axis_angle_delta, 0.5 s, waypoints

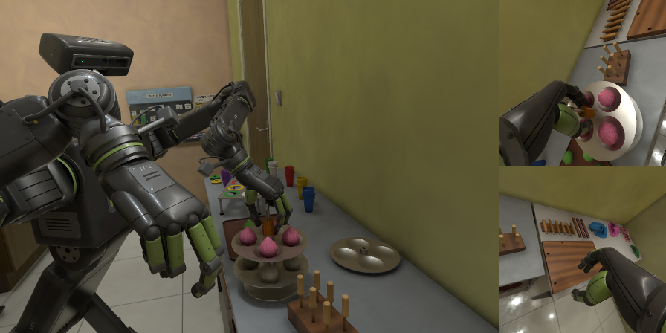R 421 -363 271, 0 1 -100, 94 -34 0, 43, tips 15 17 125, 24 76 125, 6 76 125, -10 40 66, -22 39 59. L 452 2 166, 2 14 -99, -99 17 0, 35, tips 15 -22 125, 24 -72 125, 6 -72 126, -10 -42 63, -22 -39 56. Base. Camera 582 -655 479, -23 94 -25, 97 23 -7

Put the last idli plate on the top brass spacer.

right position: 0.0 0.1 0.0; rotation: -1.00 -0.06 -0.05 0.1; gripper: 4.3; thumb: 0.0 0.1 0.0; index: 0.0 0.0 0.0; middle: 0.0 0.0 0.0; ring: 0.0 0.0 -0.1; little: 0.0 0.0 -0.1
left position: 0.2 0.5 1.3; rotation: 0.01 -0.44 -0.90 0.6; gripper: 3.5; thumb: 0.0 0.1 0.0; index: 0.0 -0.1 0.0; middle: 0.0 -0.1 0.0; ring: 0.0 0.1 0.2; little: 0.1 0.0 0.3
base: 0.0 0.1 0.0
